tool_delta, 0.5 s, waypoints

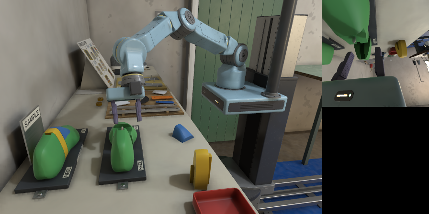R -66 242 545, 13 88 -46, 96 0 29, 53. Camera 1162, 0 36 93, 100 -1 0

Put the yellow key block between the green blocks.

R475525479480526448500
